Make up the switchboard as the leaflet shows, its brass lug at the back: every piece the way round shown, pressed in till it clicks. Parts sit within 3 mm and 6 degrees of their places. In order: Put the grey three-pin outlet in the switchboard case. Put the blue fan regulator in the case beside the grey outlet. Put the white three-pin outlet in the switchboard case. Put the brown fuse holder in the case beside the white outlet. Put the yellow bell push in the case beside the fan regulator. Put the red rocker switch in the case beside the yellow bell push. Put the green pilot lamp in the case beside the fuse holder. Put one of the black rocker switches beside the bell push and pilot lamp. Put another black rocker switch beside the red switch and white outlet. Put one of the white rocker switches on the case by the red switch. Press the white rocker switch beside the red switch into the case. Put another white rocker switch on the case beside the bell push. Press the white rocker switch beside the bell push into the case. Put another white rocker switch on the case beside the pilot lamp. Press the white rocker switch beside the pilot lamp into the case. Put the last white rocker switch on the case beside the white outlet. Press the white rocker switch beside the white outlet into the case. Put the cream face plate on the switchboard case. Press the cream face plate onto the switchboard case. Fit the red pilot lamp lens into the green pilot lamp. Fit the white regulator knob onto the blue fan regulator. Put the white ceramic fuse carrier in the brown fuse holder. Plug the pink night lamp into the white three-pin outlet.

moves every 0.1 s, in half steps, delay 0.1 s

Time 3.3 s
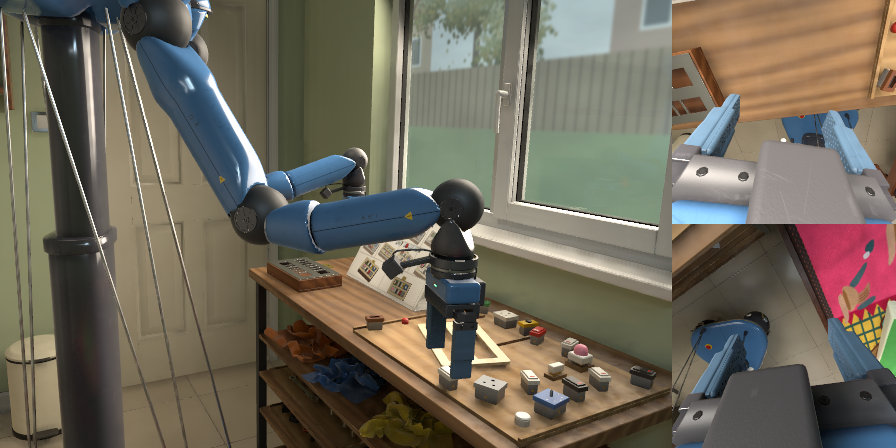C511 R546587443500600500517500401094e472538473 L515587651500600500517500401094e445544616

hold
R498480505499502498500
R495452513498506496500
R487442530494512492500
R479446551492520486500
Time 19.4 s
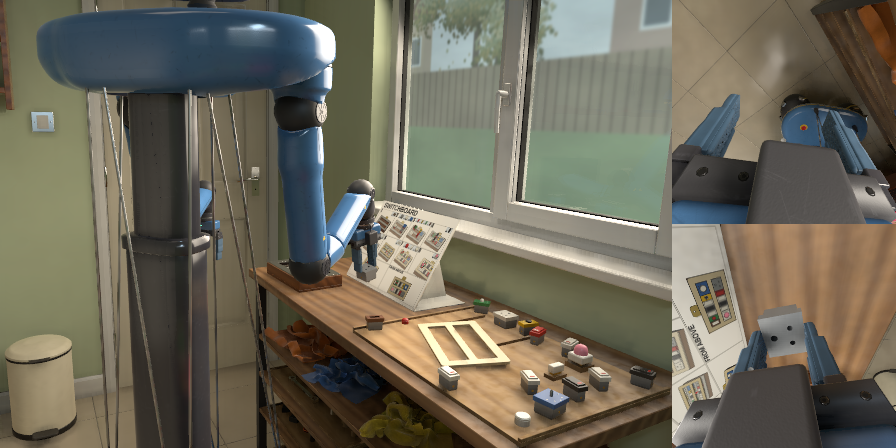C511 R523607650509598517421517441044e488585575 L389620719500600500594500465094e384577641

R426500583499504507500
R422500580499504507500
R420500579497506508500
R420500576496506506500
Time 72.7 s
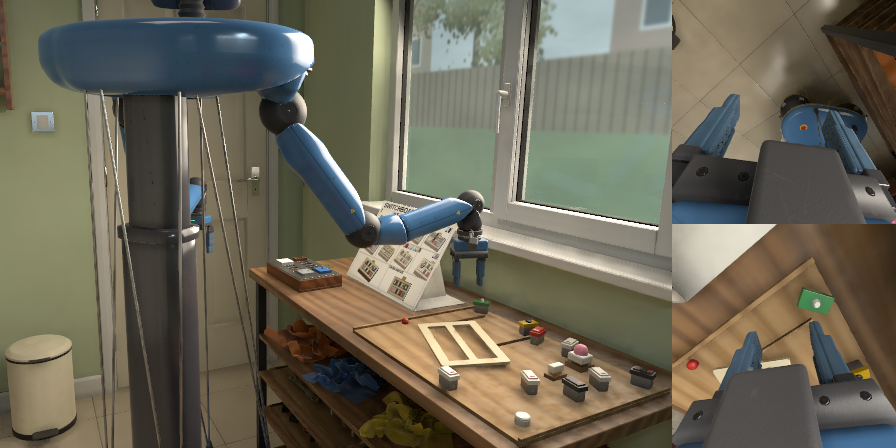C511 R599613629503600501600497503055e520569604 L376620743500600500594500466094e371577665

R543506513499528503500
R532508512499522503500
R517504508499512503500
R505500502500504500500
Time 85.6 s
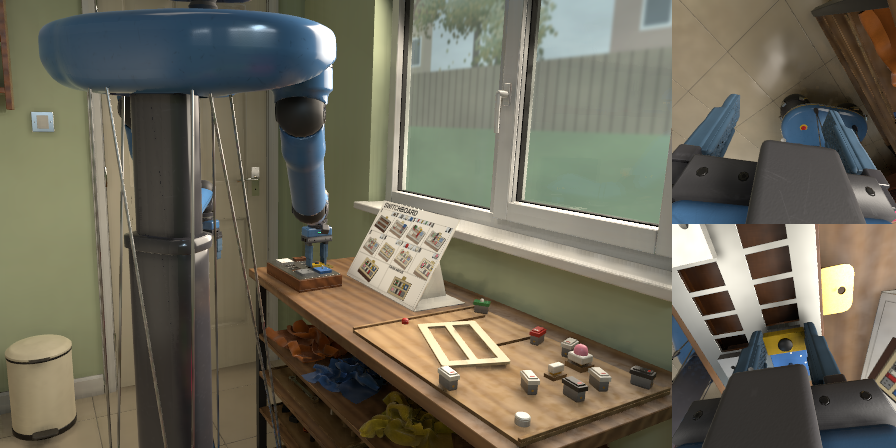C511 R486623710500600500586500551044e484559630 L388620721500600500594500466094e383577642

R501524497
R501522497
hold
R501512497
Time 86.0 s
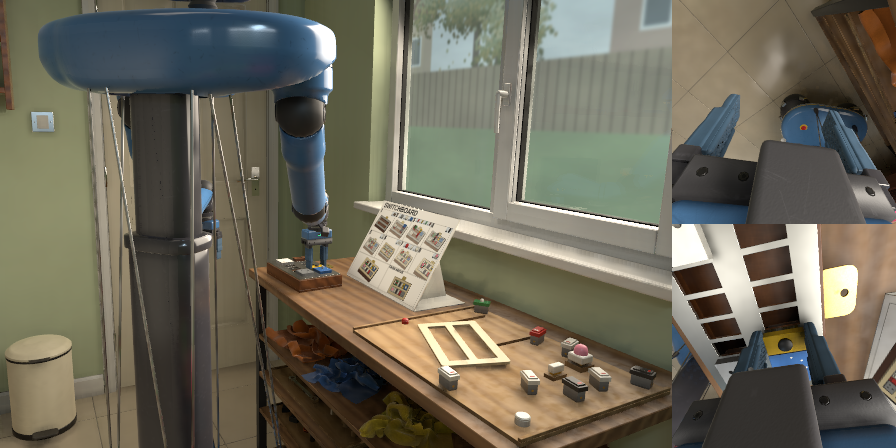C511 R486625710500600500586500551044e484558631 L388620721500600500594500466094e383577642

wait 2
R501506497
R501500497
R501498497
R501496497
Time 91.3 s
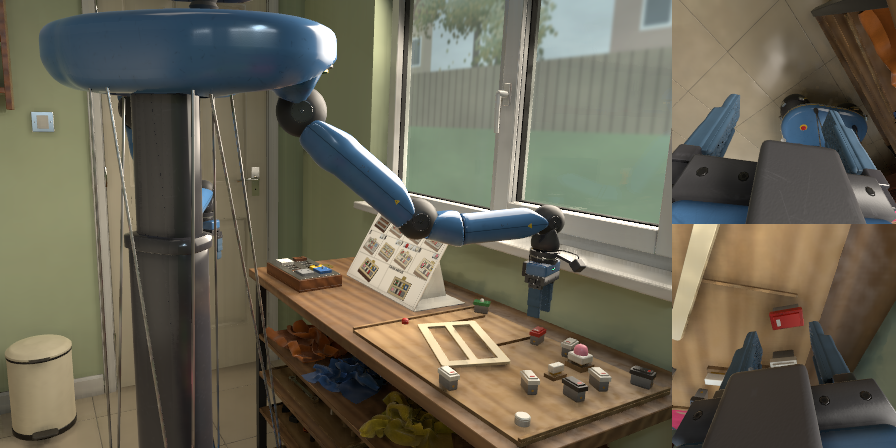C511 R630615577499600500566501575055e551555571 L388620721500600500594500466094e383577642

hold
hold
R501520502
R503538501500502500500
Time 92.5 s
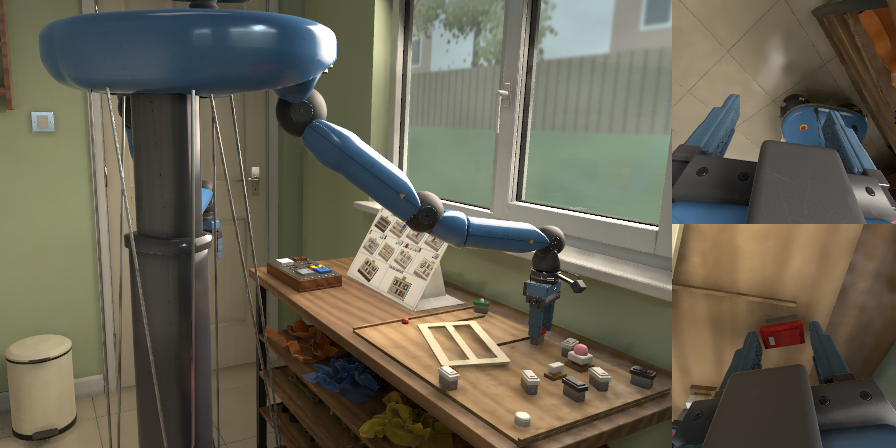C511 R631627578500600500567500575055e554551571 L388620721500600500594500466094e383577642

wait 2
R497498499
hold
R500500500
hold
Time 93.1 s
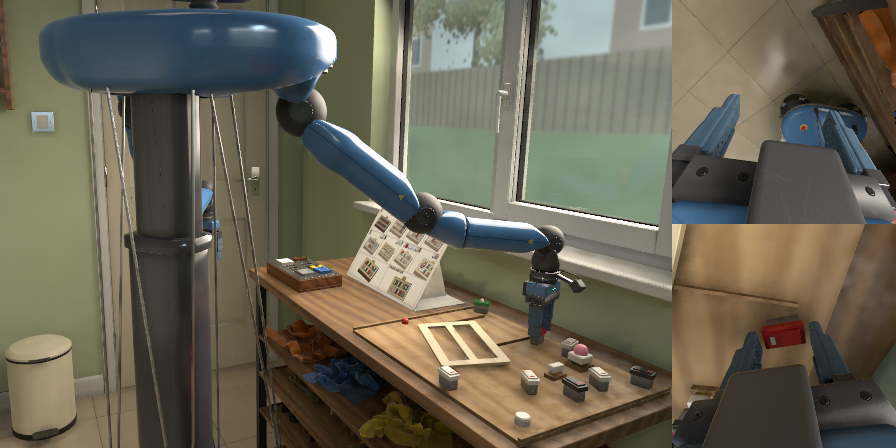C511 R631627577500600500567500575055e553552571 L388620721500600500594500466094e383577642

hold
R500500500500500500460
R500498500500500500460
R500498500500500500460
R500500500500500500460
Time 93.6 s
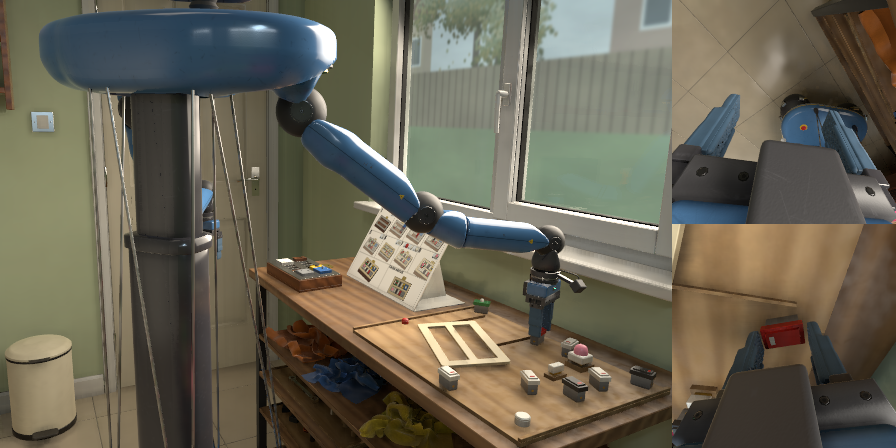C511 R631627578500600500567500575045e553552571 L388620721500600500594500466094e383577642

R499500498500500500490
R499500498500500500490
R498486501499500498490
R498462501501502497500
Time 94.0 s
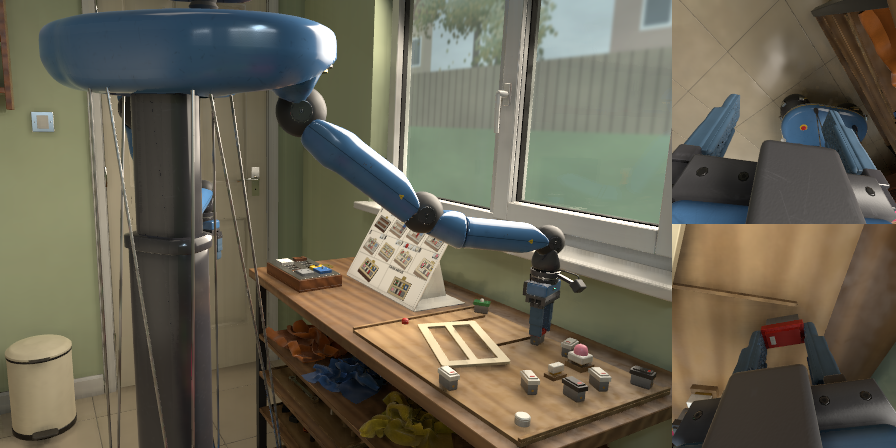C511 R631627577500600500567500575044e553552571 L388620721500600500594500466094e383577642

R490442507501506497500
R477430517501514497500
R460436532500524500500
R442452546502536499500
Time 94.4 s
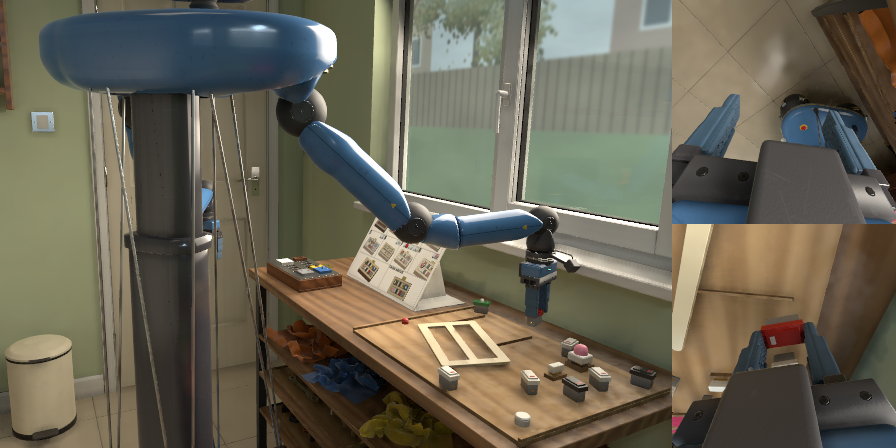C511 R628614580503600500572498569044e548558572 L388620721500600500594500466094e383577642

R429470557503544497500
R421486563503548497500
R418496566505552497500
R416500567507554497500
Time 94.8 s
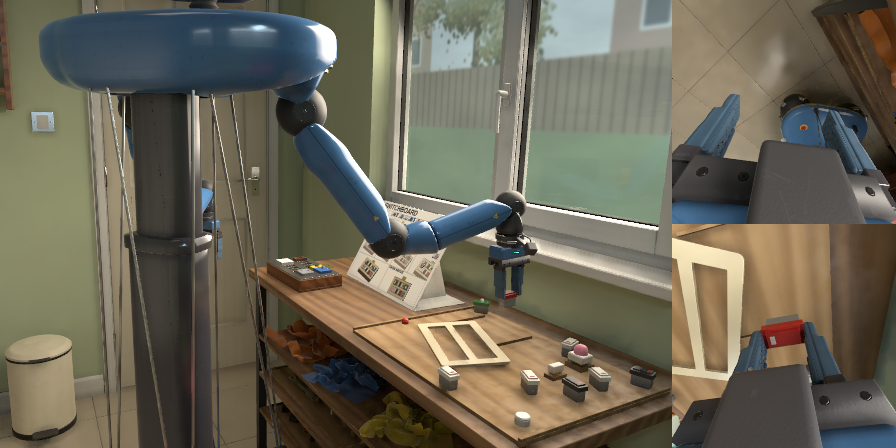C511 R612608593506600501591494541044e535569576 L388620721500600500594500466094e383577642

R416500567507554497500
R415500568509552496500
R415502568510552498500
R415502570511552499500
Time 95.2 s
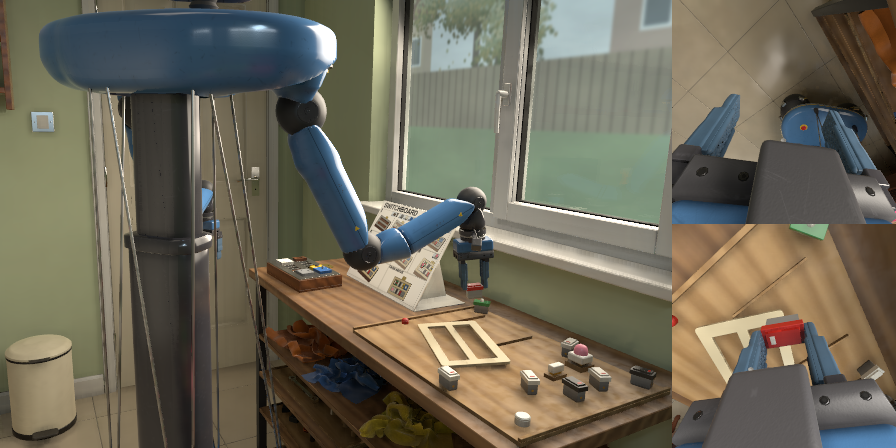C511 R594608608511599503599489501044e519577579 L388620721500600500594500466094e383577642

R417502569512552501500
R416502567512552503500
R415500568512554503500
R415500568513552505500
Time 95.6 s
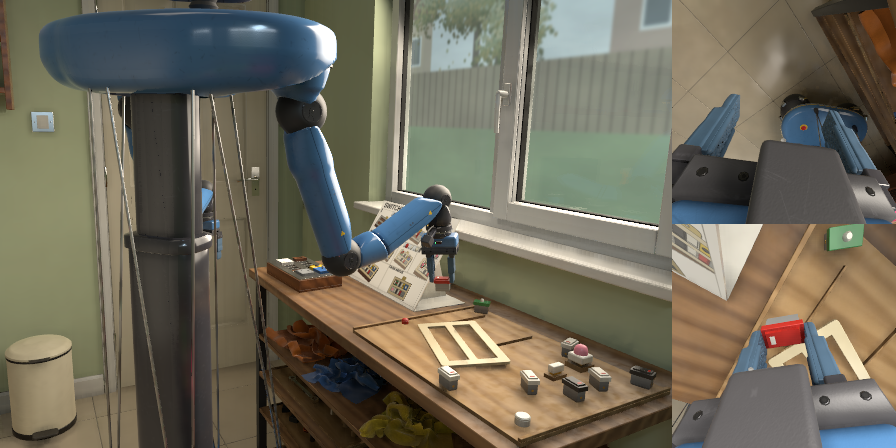C511 R575608623513599507592491461044e507582580 L388620721500600500594500466094e383577642

R416502567513552505500
R417502569512552508500
R415500570511552510500
R415500568511552510500
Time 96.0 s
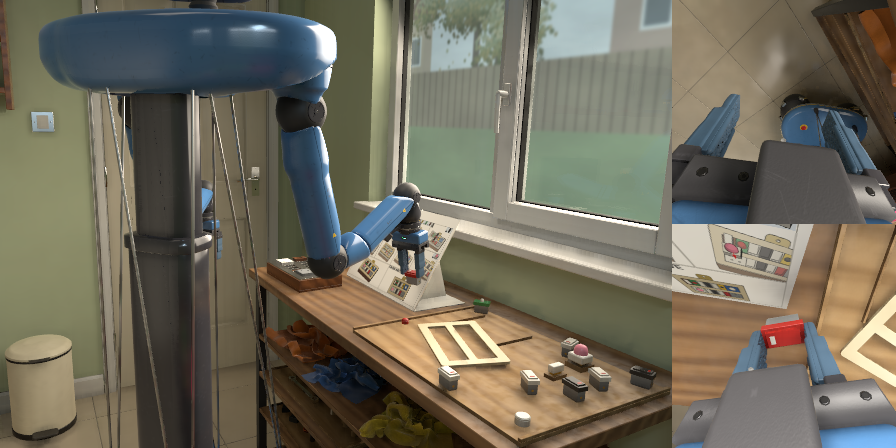C511 R556608638512599511569499428044e498584580 L388620721500600500594500466094e383577642

R415500568511550510500
R415502568509550511500
R415502568508552514500
R415500568507552515500
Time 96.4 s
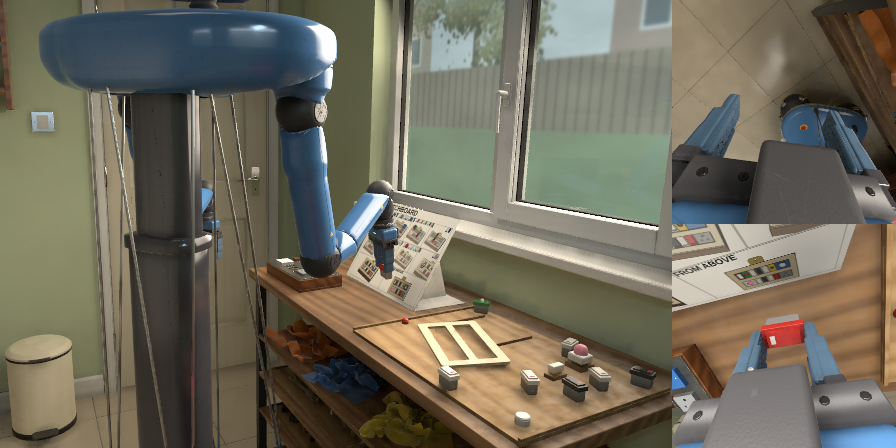C511 R537608652510599513536509407044e494584582 L388620721500600500594500466094e383577642

R415500568506552513500
R413500569504552514500
R412500567502552514500
R415500568501552513500
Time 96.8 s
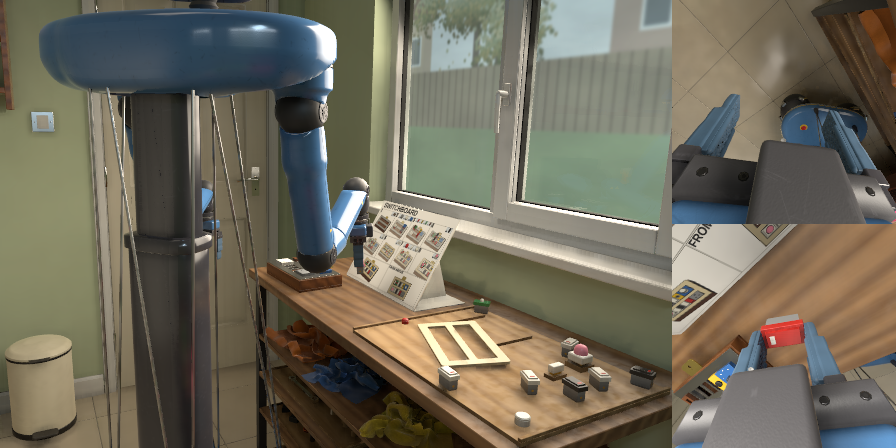C511 R518608667506599514496514401044e491583589 L388620721500600500594500466094e383577642

R415500568501552511500
R414500566499552512500
R414500566496552511500
R415500565495552509500
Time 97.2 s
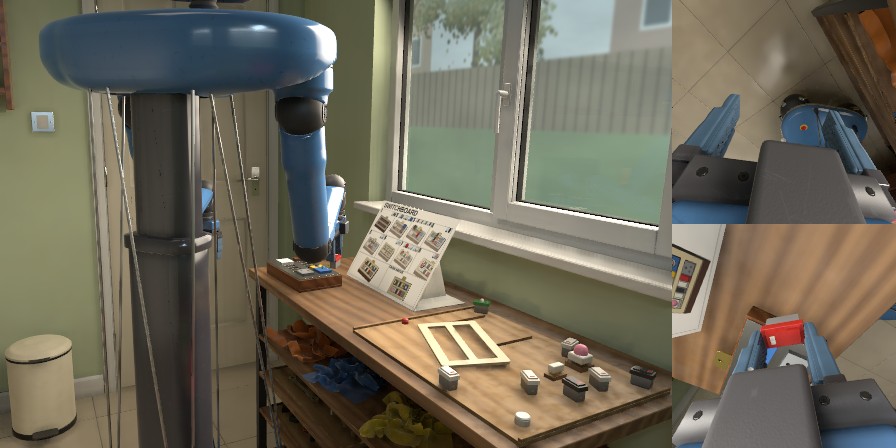C511 R499608682502599511456511411044e488579600 L388620721500600500594500466094e383577642

R416500563497550508500
R420500561496550506500
R427504556494546505500
R433508551493542503500
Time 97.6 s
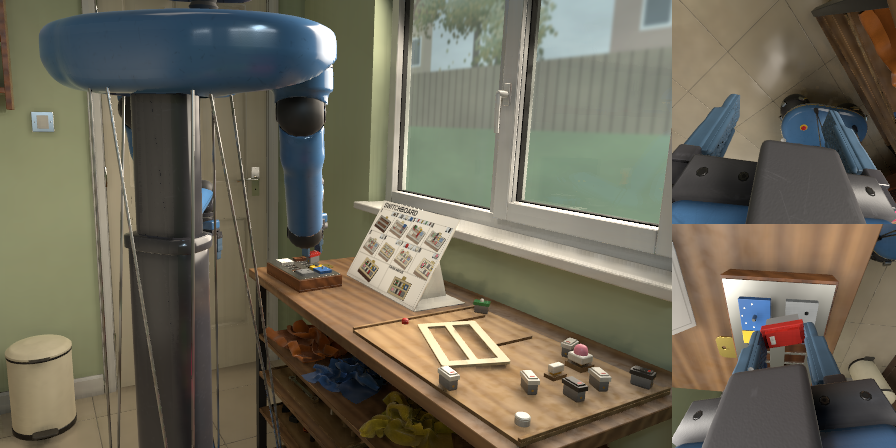C511 R481609695501600506425505434044e482573613 L388620721500600500594500466094e383577642

R451518538495532503500
R476526520496516500500
R492524506496506500500
hold
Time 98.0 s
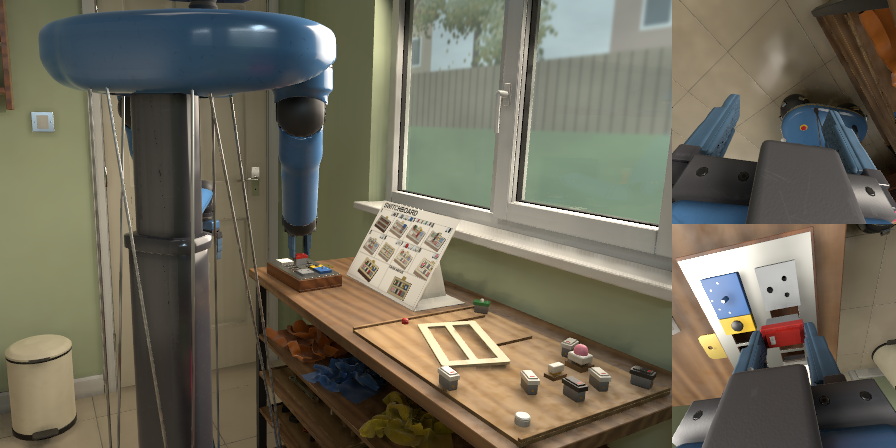C511 R472614702501600500414501449044e478566622 L388620721500600500594500466094e383577642

hold
hold
R500500500
R499506498500498500500
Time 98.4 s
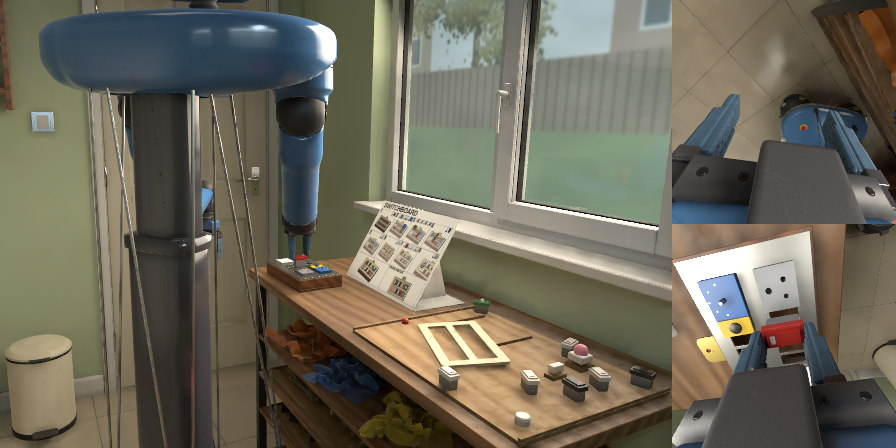C511 R472614702501600500414501449044e478566623 L388620721500600500594500466094e383577642

R499512498501498502500
R499518498501498502500
R501518497
R501516497
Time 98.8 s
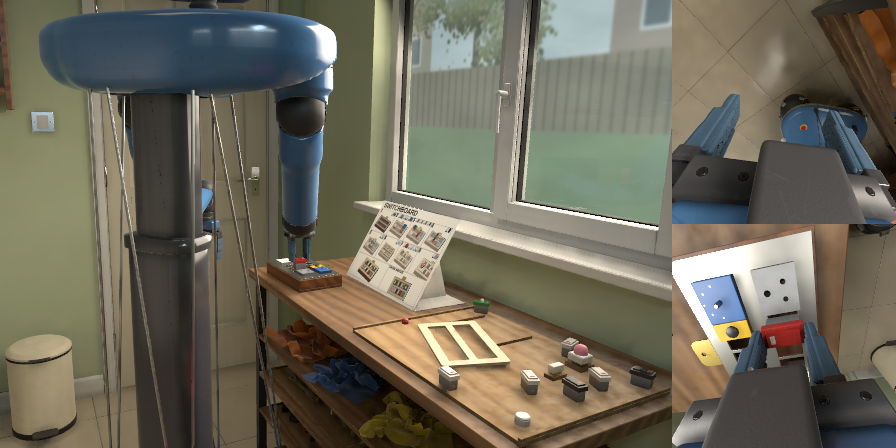C511 R472617702500600500414500448044e478566622 L388620721500600500594500466094e383577642

R500516500
R500512500
hold
hold
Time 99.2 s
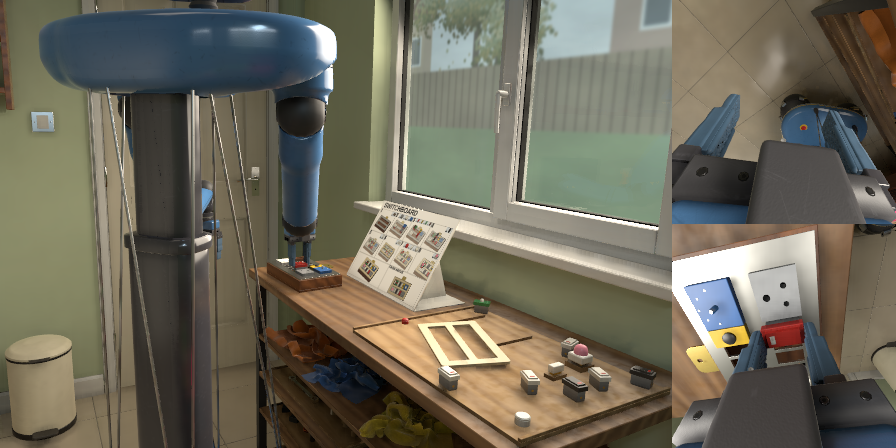C511 R472620702500600500414500448044e478567622 L388620721500600500594500466094e383577642

R500508500
R500516500
R499520498
R500520500
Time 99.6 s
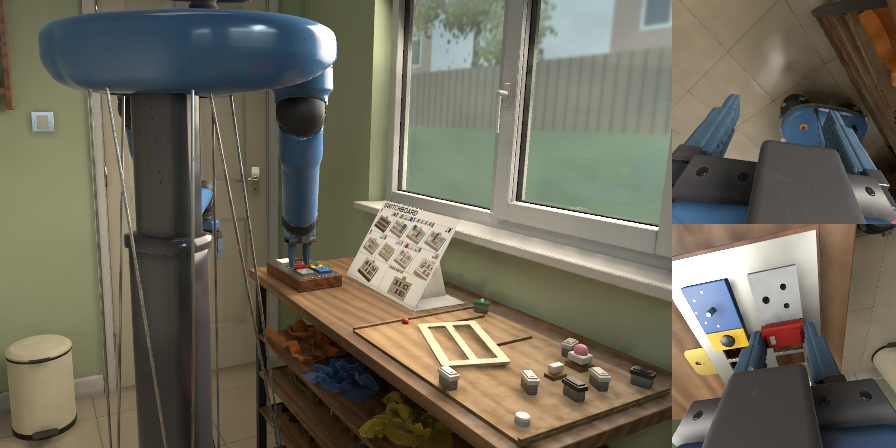C511 R472622702500600500414500448044e478567622 L388620721500600500594500466094e383577642

R500522500
R500526500
hold
R499514498
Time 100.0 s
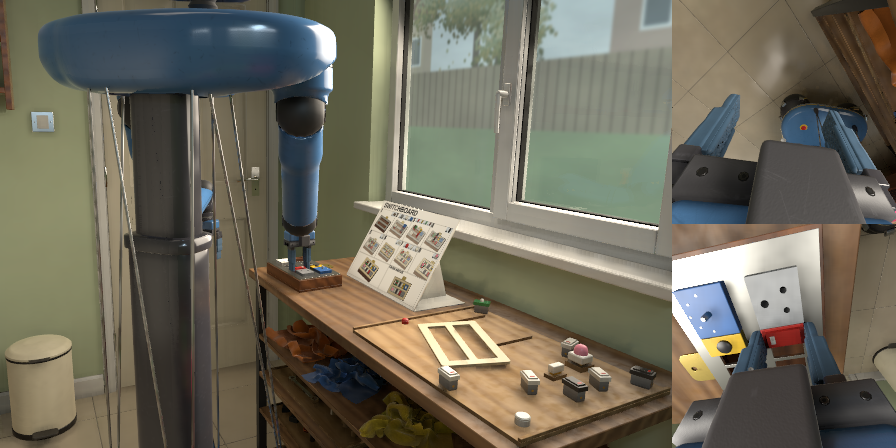C511 R472624702500600500414500448044e478566622 L388620720500600500594500466094e383577642

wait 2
R499508498
R499502498
R500498500
hold
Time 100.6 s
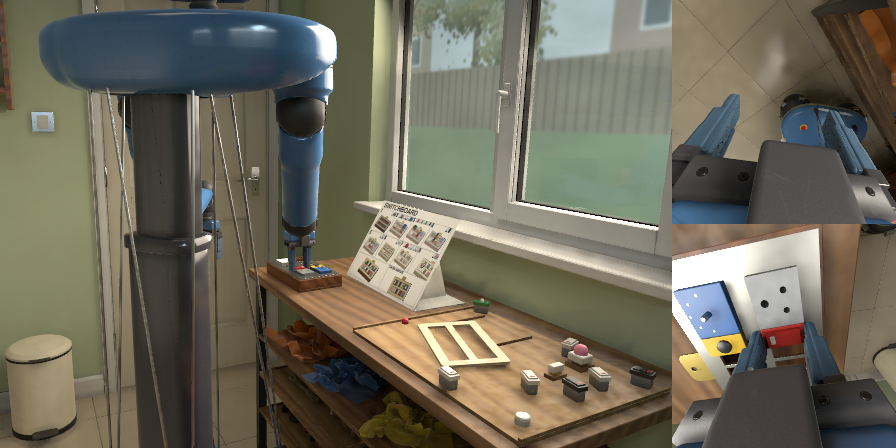C511 R472624702500600500414500448044e478567622 L388620721500600500594500466094e383577642

R500496500
hold
hold
R500496500500500500514
R499496498500500500511
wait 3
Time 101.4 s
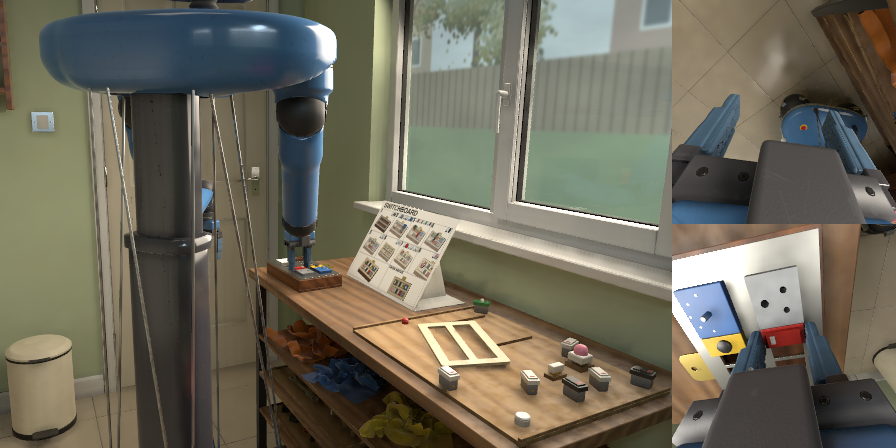C511 R472624702500600500414500448053e478567622 L388620721500600500594500466094e383577642

R500500500
R502488499
R504466500500498500500
R522456494503492501500
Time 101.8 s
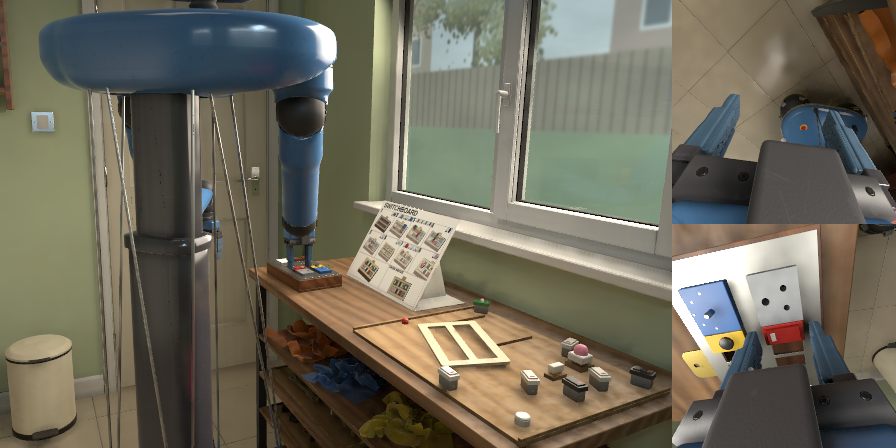C511 R473622702500600500415500448055e478567622 L388620721500600500594500466094e383577642

R551456487503480501500
R574468475502472499500
R585482465502468499500
R584494453502466499500
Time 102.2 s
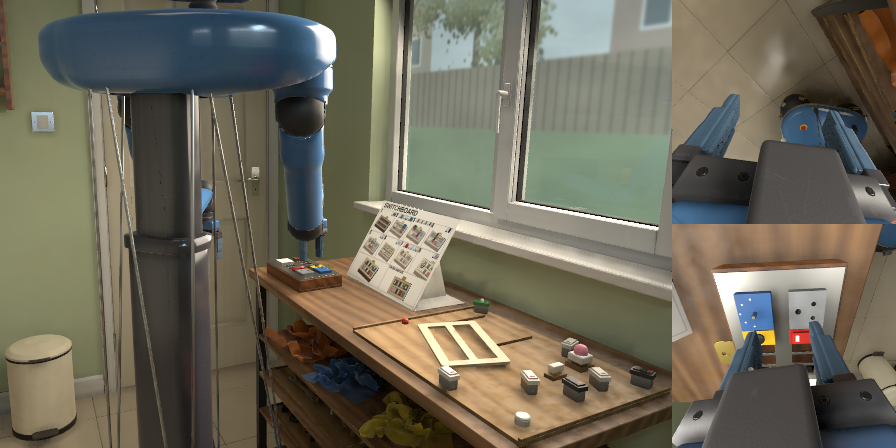C511 R485613698500600503424502435055e482569619 L388620721500600500594500466094e383577642

R578498444503466497500
R571500439505466496500
R567500434505464496500
R561500428502464495500
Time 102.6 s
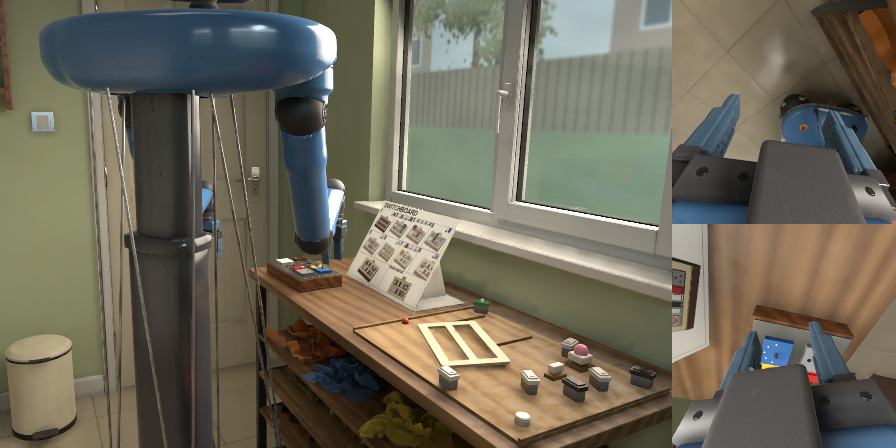C511 R502613686500600506444505417055e488576608 L388620721500600500594500466094e383577642

R560500424502466495500
R558500425504466494500
R555502424504466494500
R554502420501466493500
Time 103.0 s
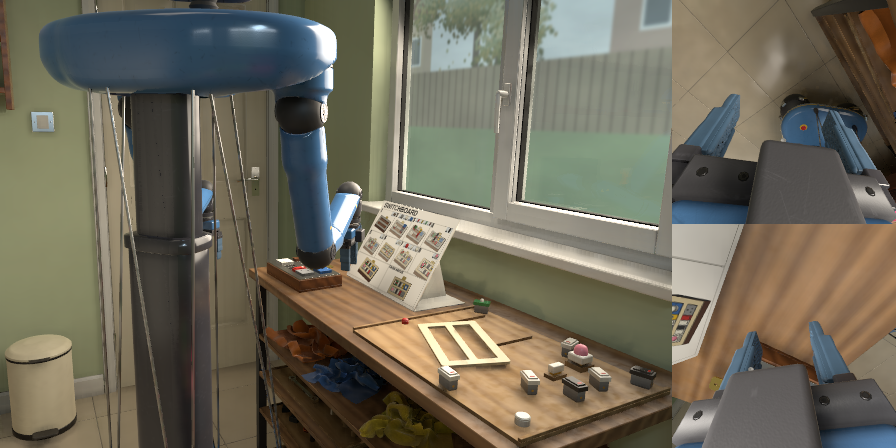C511 R515613669502599510469510406055e491581594 L388620721500600500594500466094e383577642

R554500420500466491500
R556500421498466492500
R556500421497466493500
R557500423497466493500
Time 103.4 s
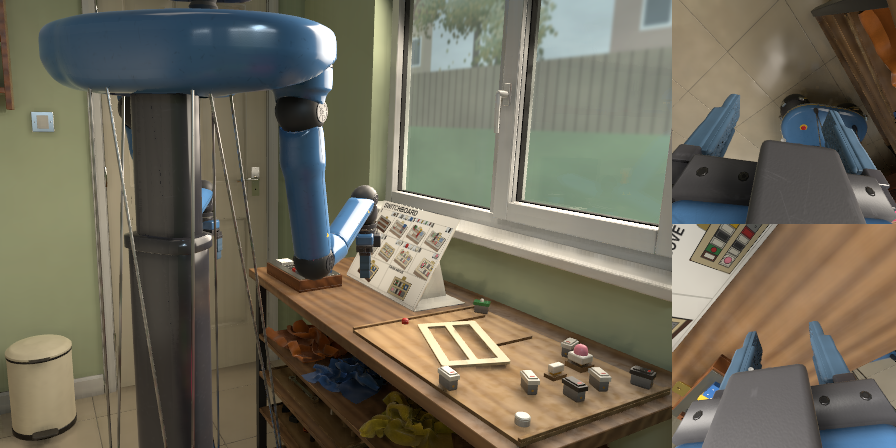C511 R527613651505599511495511401055e490585581 L388620721500600500594500466094e383577642

R560500424496466491500
R565500426496466491500
R569502431494466492500
R574500435492466493500
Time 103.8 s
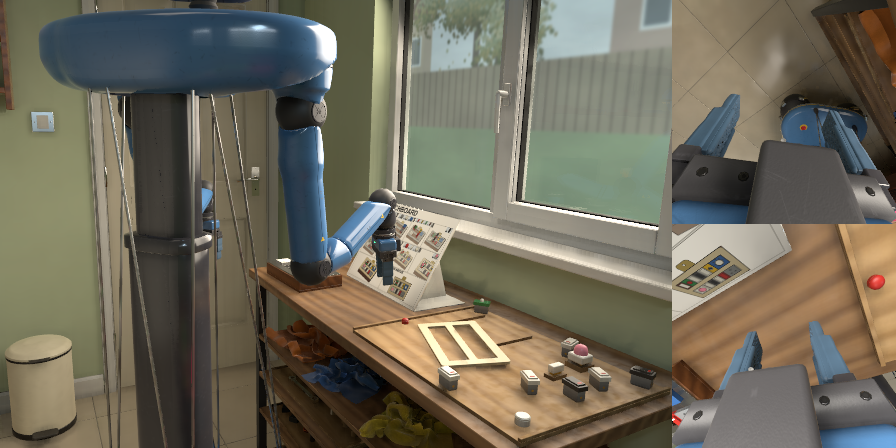C511 R541613634508599511522509403055e488586573 L388620721500600500594500466094e383577642

R577500443493466494500
R584500453493466494500
R591500463491466495500
R594500475492466497500
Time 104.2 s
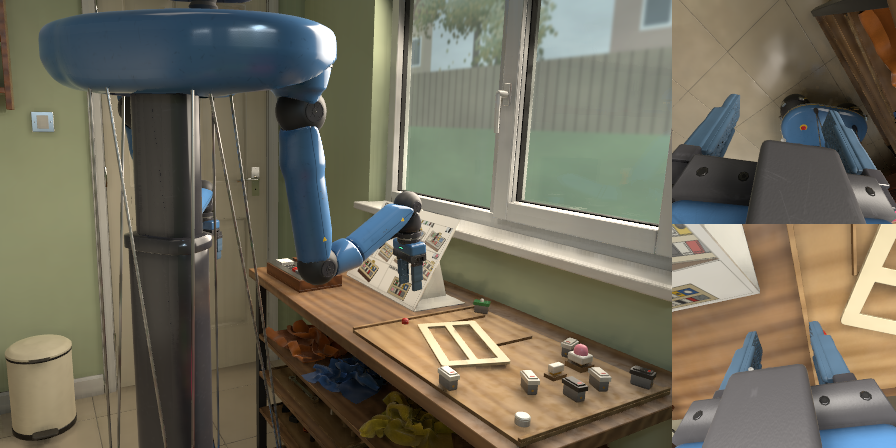C511 R558613622509599508547503412055e492585573 L388620721500600500594500466094e383577642

R598500488493466499500
R597500500493466499500
R595500511493466499500
R593498521492464502500
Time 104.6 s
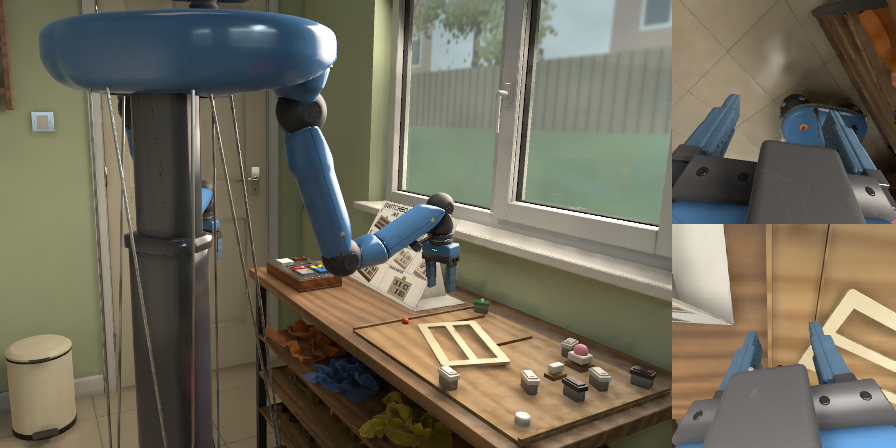C511 R579613620508600505569499427055e507582579 L388620721500600500594500466094e383577642

R592498528493466503500
R588500534495466504500
R582502539497468503500
R570504538497472503500
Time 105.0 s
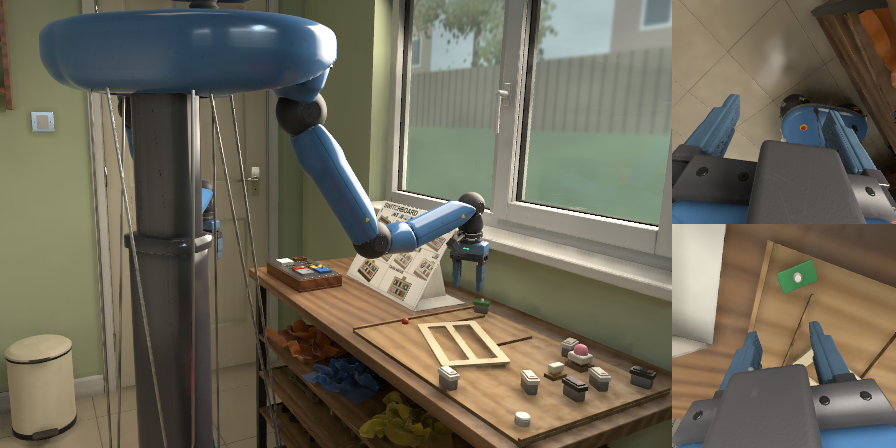C511 R599614626503600502585499448055e525572588 L388620721500600500594500466094e383577642

R554508530497478503500
R533506520497486503500
hold
hold
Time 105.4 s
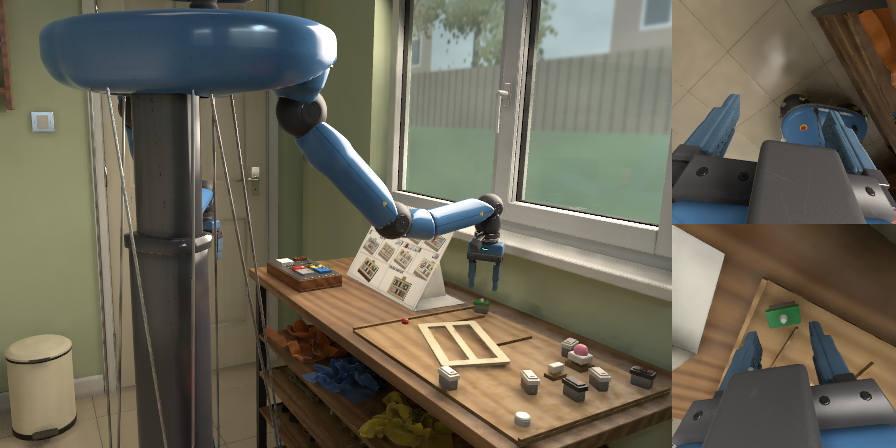C511 R609615632499600500592501461055e538561595 L388620721500600500594500466094e383577642

hold
hold
R498520501
R498538501
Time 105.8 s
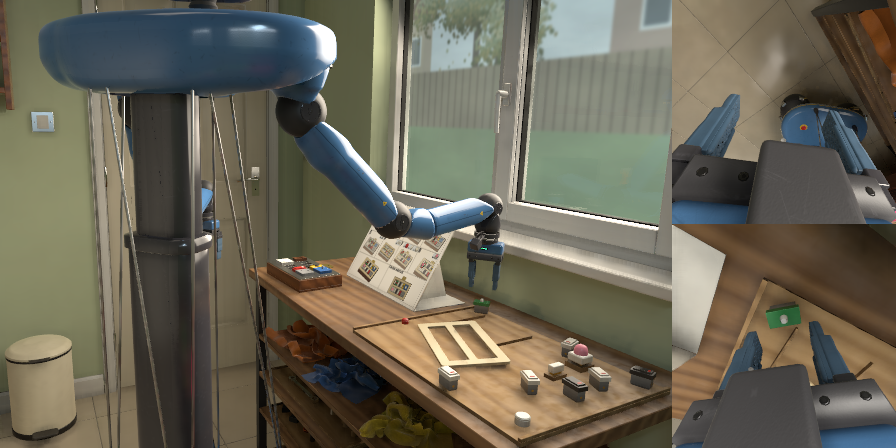C511 R609616632500600500592500461055e538561595 L388620721500600500594500466094e383577642

R497542499
R500536500
R500532500
R500524500
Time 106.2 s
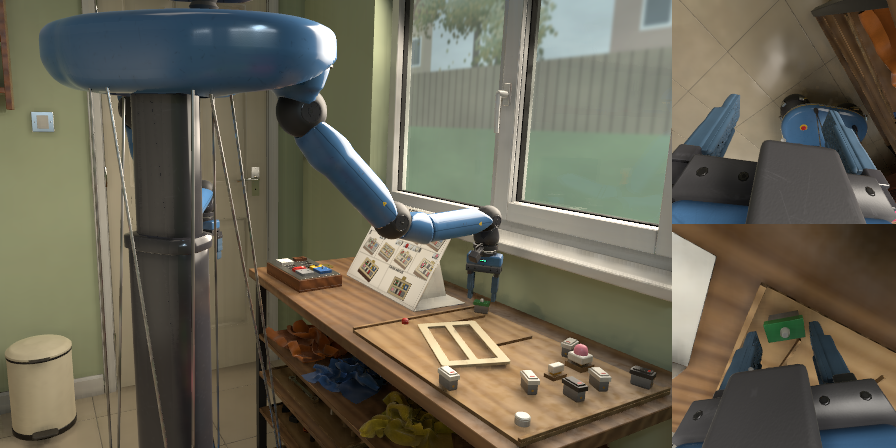C511 R609625632500600500592500460055e538561595 L388620721500600500594500466094e383577642

R499514498
hold
R500500500
hold
R500498500499500498460
